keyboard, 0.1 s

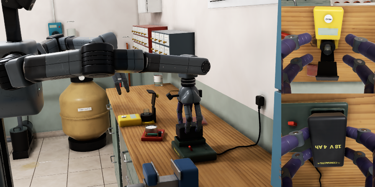R 180 471 1330, 0 100 0, -18 0 98, 56, tips 22 -38 175, 22 37 175, -22 38 175, -22 -37 175. L -116 379 1722, 22 97 4, -15 0 99, 59, tips 22 39 176, 22 -39 176, -22 -39 176, -22 40 176. Camera 578, -1 23 97, 100 5 0

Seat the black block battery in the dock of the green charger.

R> d1 f1 x14
